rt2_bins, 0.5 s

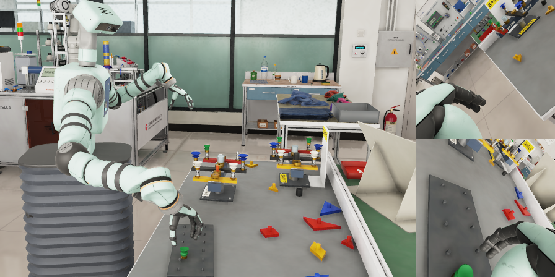R 335 -631 864, 0 0 -100, 82 57 0, 51, tips 13 7 104, 20 71 105, 6 71 105. L 400 411 1038, 0 0 -100, -98 17 0, 81, tips 13 10 103, 18 -89 104, 3 -90 105. Base. Camera 252 -1683 1382, 13 96 -23, 99 -13 1

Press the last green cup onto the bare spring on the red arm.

0 128 128 105 128 128 128 146 128 132 128 128 124 128 128 123 128 128 128 128 128 128 128 0 128 128 128 128 128 128 128 128 128 128 128 128
